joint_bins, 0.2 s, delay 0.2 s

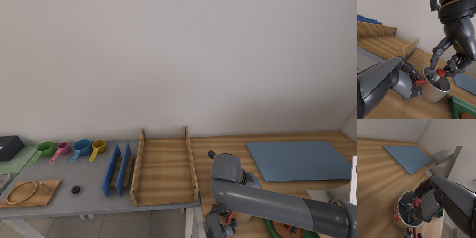R joints 47 51 -70 122 38 -115 143, 485 -180 89, 1 0 -100, 36 -93 0, 34, tips 16 22 123, 26 70 124, 6 74 124, -13 42 61. L joints 12 13 -80 94 -53 -73 161, 415 -137 44, 57 -65 -50, -75 -66 1, 18, tips 17 -29 123, 25 -63 125, 6 -64 124, -13 -40 67. Torso joints 719. Base. Camera 138 9 650, 81 8 -59, 10 -99 0

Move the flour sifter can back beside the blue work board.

130 127 127 127 132 127 134 89 129 128 128 128 129 128 128 128 128 128 127 129 128 128 128 128 128 128 128 48 128 128 128 128 128 128 128 128 128 128 128 128 128 128 128 128
